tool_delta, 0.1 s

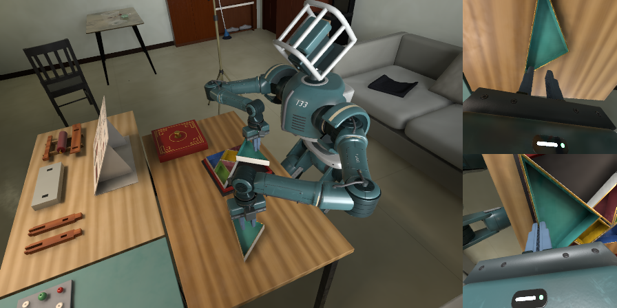R 54 777 987, 0 100 -1, -90 0 -43, 2. L -5 744 545, 0 100 1, 96 -1 27, 24. Base. Camera 858, -5 63 77, 100 8 0

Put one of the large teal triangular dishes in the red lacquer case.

R500500509499500500498 L500500500 B500500500
